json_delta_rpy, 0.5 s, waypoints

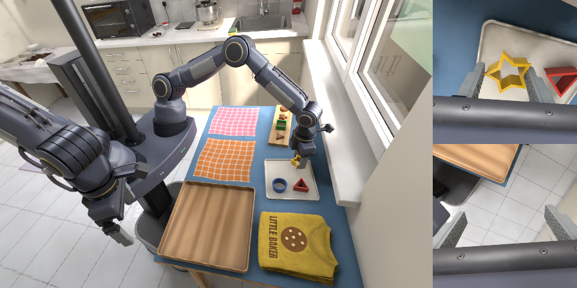R 329 -299 279, 0 0 -100, 71 -70 0, 110. L 619 236 57, 0 0 -100, 53 -85 0, 55. Base. Camera 679 -377 716, -43 59 -68, 86 49 -12

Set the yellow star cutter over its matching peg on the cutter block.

{"right": {"position": {"x": -0.3, "y": 0.4, "z": 0.3}}, "left": {"position": {"x": -45.0, "y": 87.3, "z": 35.8}, "rotation": {"roll": 0.0, "pitch": 0.0, "yaw": -12.8}, "grip": 0.41}, "base": {"forward": -0.1, "left": -0.1, "turn_left": 0.0}}
